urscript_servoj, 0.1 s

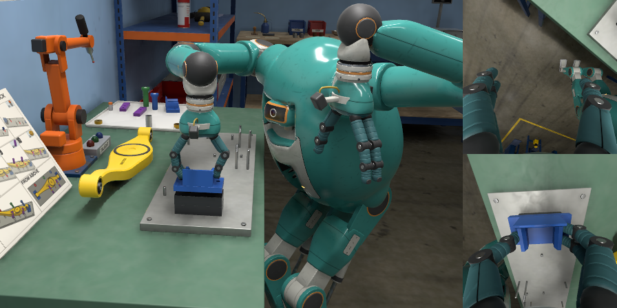R joints 123 10 -71 64 93 -95 110, 459 171 924, 0 -1 -100, 87 -50 0, 62, tips 0 -39 145, 12 40 147, -12 40 146. L joints 129 129 -82 120 -67 107 -68, 300 466 1034, -1 -1 -100, 0 -100 1, 126, tips 0 75 145, 12 -74 147, -12 -74 147. Torso joints 397. Base. Camera 842 1087 1330, -42 -84 -34, -90 44 3
servoj([2.1437, 0.1725, -1.2335, 1.1189, 1.6226, -1.6599, 1.9270]) # right
rq_move(130) # right
set_thumb([0.000, -0.039, 0.145]) # right
set_index([0.012, 0.040, 0.147]) # right
set_middle([-0.012, 0.040, 0.146]) # right
servoj([2.2483, 2.2568, -1.4313, 2.1027, -1.1754, 1.8643, -1.1936]) # left
rq_move(0) # left
set_thumb([0.000, 0.075, 0.145]) # left
set_index([0.012, -0.074, 0.147]) # left
set_middle([-0.012, -0.074, 0.147]) # left
set_torso([0.397])
set_base([0.000, 0.000, 0.0000])

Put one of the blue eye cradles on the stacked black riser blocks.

servoj([2.1364, 0.1716, -1.2366, 1.1222, 1.6170, -1.6549, 1.9292]) # right
rq_move(159) # right
set_thumb([0.000, -0.010, 0.138]) # right
set_index([0.012, 0.016, 0.143]) # right
set_middle([-0.012, 0.016, 0.142]) # right
